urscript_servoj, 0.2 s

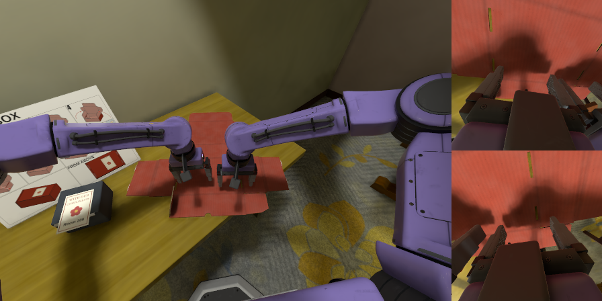R joints 124 29 50 112 -48 -70 94, 444 -98 40, 1 2 -100, -13 -99 -2, 94. L joints 117 22 58 99 -43 -73 76, 478 39 51, -2 -10 -99, -13 -99 10, 94. Torso joints 634. Base. Camera 129 -13 568, 65 -11 -75, -16 -99 0
servoj([2.1625, 0.5013, 0.8749, 1.9565, -0.8458, -1.2242, 1.6339]) # right
rq_move(0) # right
servoj([2.0361, 0.3809, 1.0080, 1.7265, -0.7500, -1.2729, 1.3352]) # left
rq_move(0) # left
set_torso([0.634])
set_base([0.000, 0.000, 0.0000])

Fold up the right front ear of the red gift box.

servoj([2.2787, 0.6878, 0.7969, 2.1994, -0.9155, -1.2065, 1.6707]) # right
servoj([1.9483, 0.2136, 0.9810, 1.5039, -0.7577, -1.3216, 1.3204]) # left
set_base([0.000, 0.000, 0.0004])
